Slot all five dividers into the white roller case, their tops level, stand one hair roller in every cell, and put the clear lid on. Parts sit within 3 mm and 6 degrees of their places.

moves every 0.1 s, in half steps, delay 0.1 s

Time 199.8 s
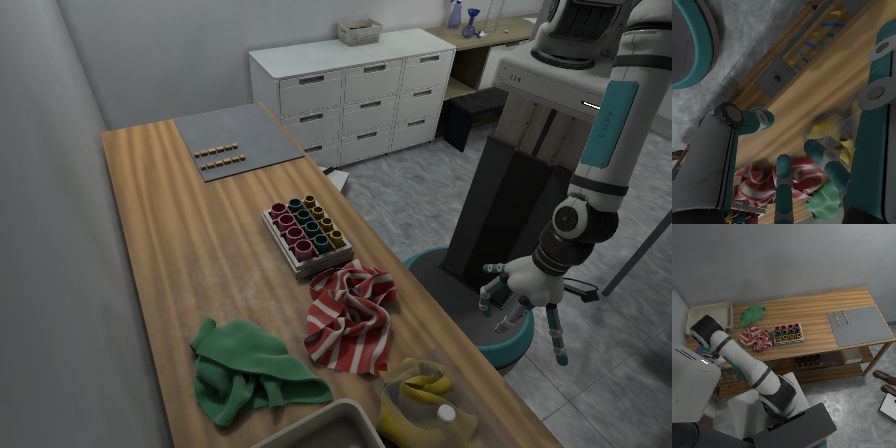C543 R594661358480598493408479468046t500469647i613463629m519526646r482525647l387463629e620511412

B493543500
B493539500
B494536500
B495531501
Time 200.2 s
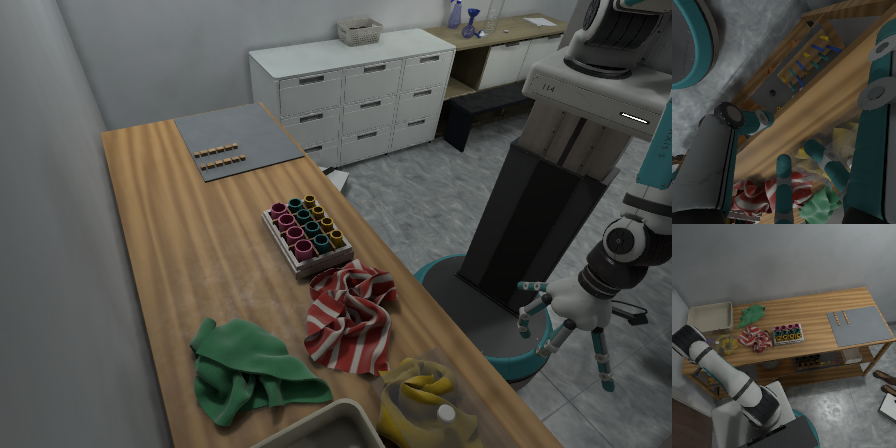C543 R606661349480598493408479468046t500469647i613463629m519526646r482525647l387463629e631511404

B496527500
B496522500
B497517500
B498512500
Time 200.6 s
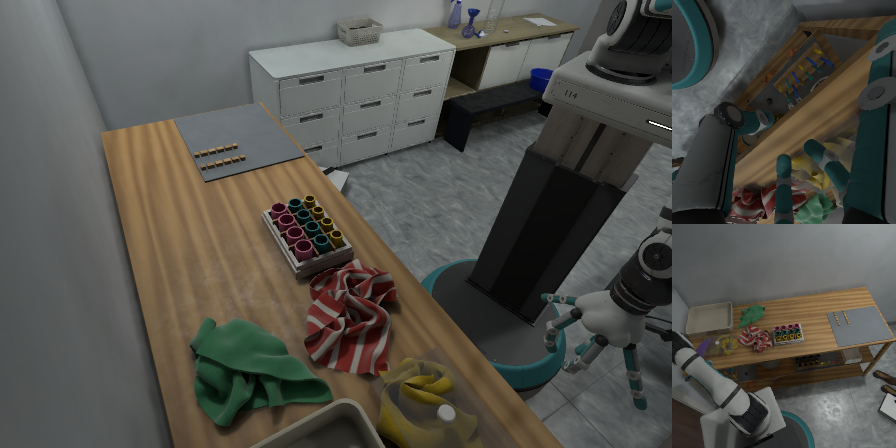C543 R615661342480598493408479468046t500469647i613463629m519526646r482525647l387463629e641511397

B499507500
hold
hold
R486504496t500499500r499501500
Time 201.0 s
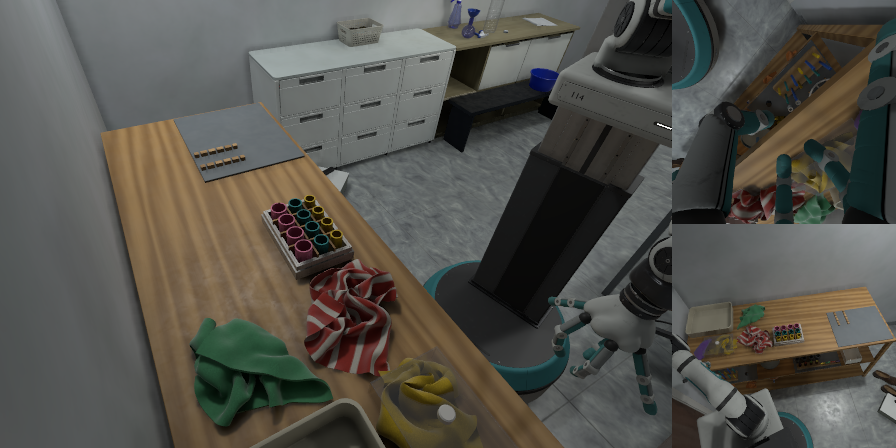C543 R617661341480598493408479468046t500469647i613463629m519526646r482525647l387463629e644511395

R472510486500498500500t500495500m502503500r497504500
R453518476500492502500t500492500m504506500r495506500
R439522470498488504500t500491500m505507500r495507500
R431524469498486504500
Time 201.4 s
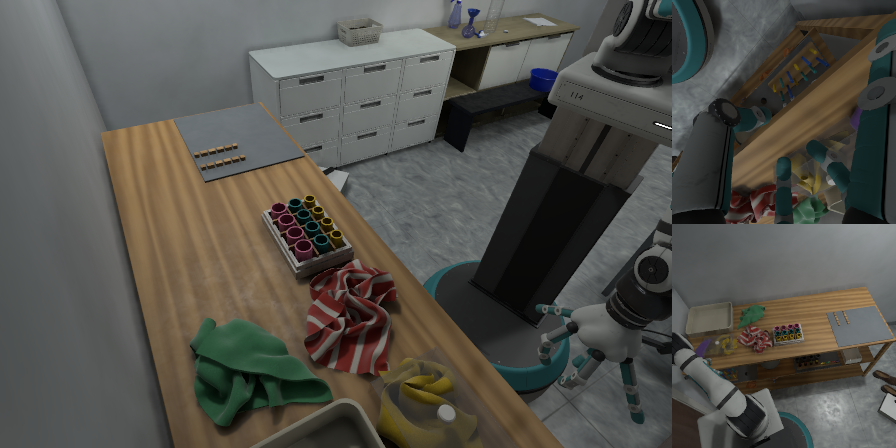C543 R610664337480598492409479464057t500463647i613463629m521529646r478529647l387463629e641515394

R430524467498486504500
R430526467498490504500
R430526467498494502500
R430524465
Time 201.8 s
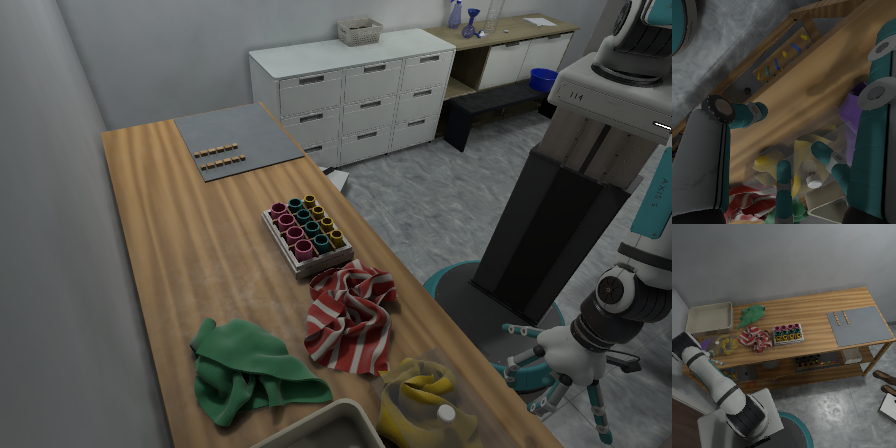C543 R594670329479597490413476457066t500459647i613463629m524533647r476533647l387463629e633526392

R430524467
R437522470
R445518473
R464514481
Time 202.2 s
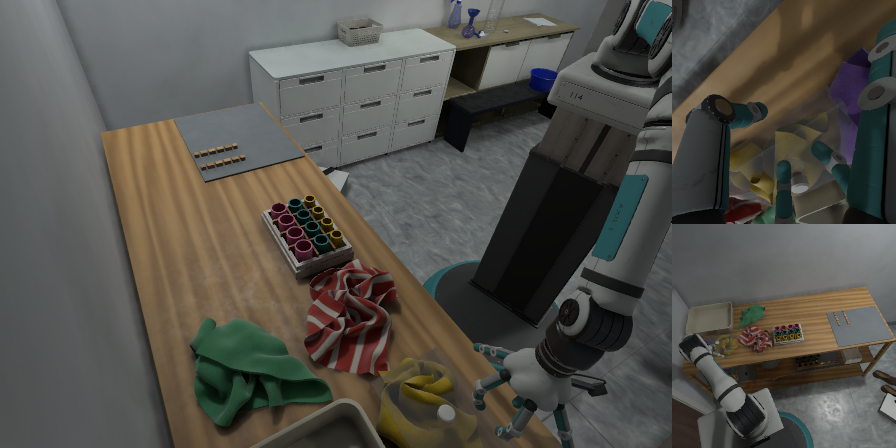C543 R580675321479597489413477456066t500459647i613463629m524533647r476533647l387463629e626539392

R481512491
R492508497
R496506499
R500506502
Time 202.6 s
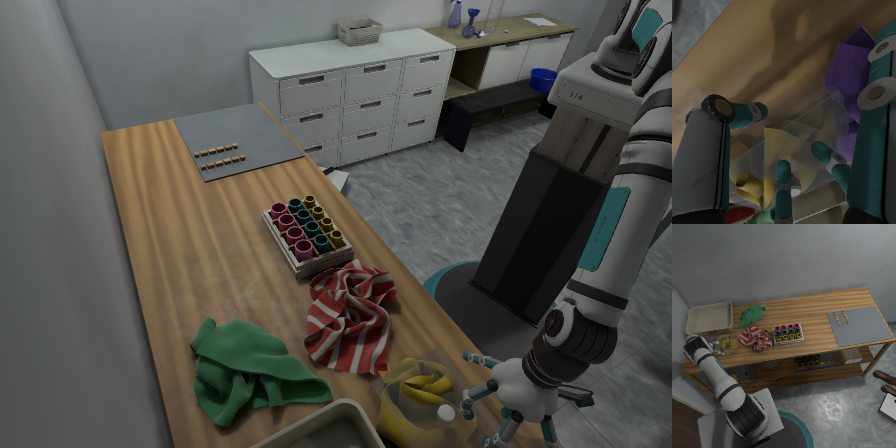C543 R576678319479597489413476456065t500459647i613463629m524533646r476532646l387463629e624547392

hold
Rr500502501
Rm501501501r501503501
R503506504
R515504512m501502501r501504501
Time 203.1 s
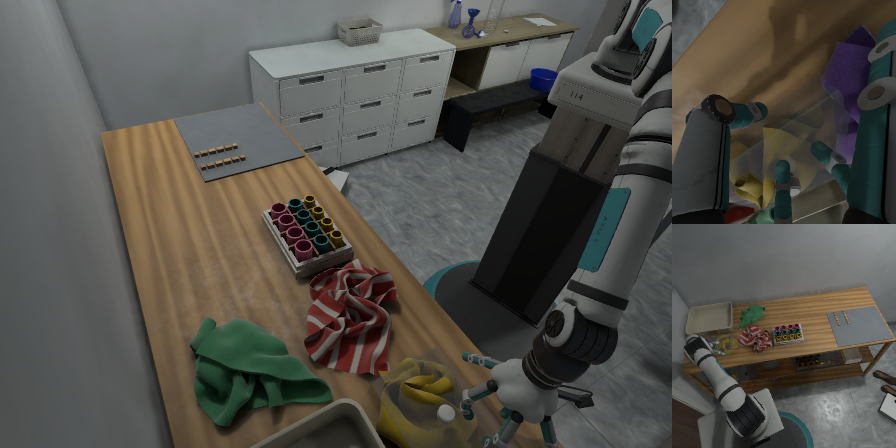C543 R576678319478597489413475457065t500459647i613463629m524532646r476532646l387463629e624547392

R530504520
R541504524r500501501
R545504528r500498501
R545504528m500497500
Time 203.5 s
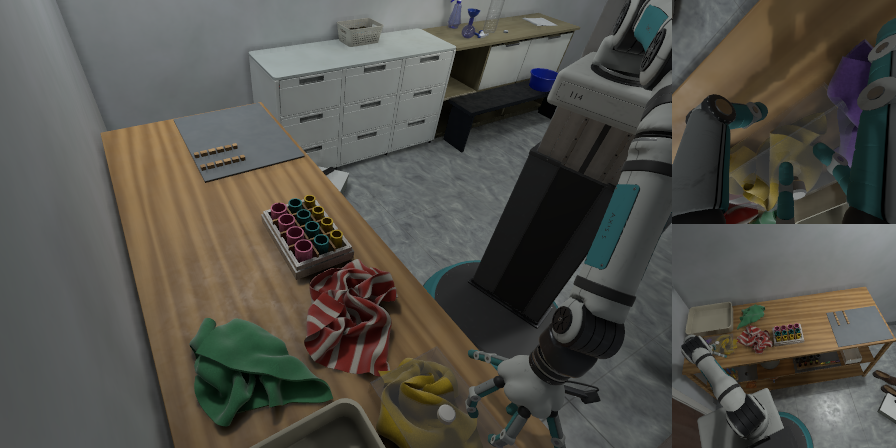C543 R580678321478597488413475457070t500459647i613463629m524536647r476537647l387463629e626543391

R545504528m500497500r500495500
R547504528m500497500r500493499
R547504528r500492499
R543496524r500498499
